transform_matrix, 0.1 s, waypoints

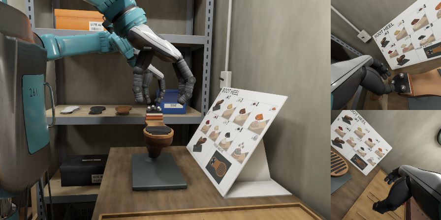R 415 -230 267, 0 0 -100, 100 -10 0, 69, tips 15 5 124, 21 89 126, 4 89 125. L 471 133 222, 0 0 -100, -91 -40 0, 23, tips 15 -27 125, 24 -65 126, 6 -65 125. Base. Camera 308 -702 314, 24 96 -15, 97 -24 2
right matrix: 0.099 0.995 0.001 0.415 0.995 -0.099 -0.001 -0.230 -0.001 0.001 -1.000 0.267; gripper: 0.069; thumb: 0.015 0.005 0.124; index: 0.021 0.089 0.126; middle: 0.004 0.089 0.125
left matrix: 0.404 -0.915 -0.001 0.471 -0.915 -0.404 -0.004 0.133 0.004 0.002 -1.000 0.222; gripper: 0.023; thumb: 0.015 -0.027 0.125; index: 0.024 -0.065 0.126; middle: 0.006 -0.065 0.125
base: 0.000 0.000 0.000

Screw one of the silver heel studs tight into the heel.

right matrix: 0.088 0.996 -0.003 0.415 0.996 -0.088 -0.001 -0.230 -0.002 -0.003 -1.000 0.267; gripper: 0.070; thumb: 0.016 0.004 0.124; middle: 0.004 0.088 0.125
left matrix: 0.842 -0.539 -0.006 0.470 -0.539 -0.842 0.000 0.133 -0.005 0.003 -1.000 0.221; gripper: 0.019; thumb: 0.015 -0.029 0.125; index: 0.024 -0.064 0.126; middle: 0.006 -0.064 0.125
